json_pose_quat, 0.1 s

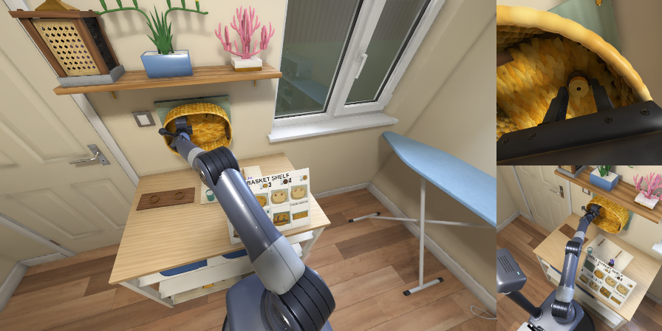R 871 267 393, 100 2 0, 0 -7 100, 39. Base. Head -14 43. Camera 23 134 810, 71 -18 -68, -25 -97 0
{"arm": {"position": [0.871, 0.267, 0.393], "rotation": [0.478, 0.514, 0.486, 0.521], "gripper": 0.039}, "base": [0.000, 0.000, 0.000], "head": [-0.250, 0.746]}

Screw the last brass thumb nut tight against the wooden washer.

{"arm": {"position": [0.872, 0.267, 0.393], "rotation": [0.477, 0.515, 0.484, 0.523], "gripper": 0.000}, "head": [-0.252, 0.746]}
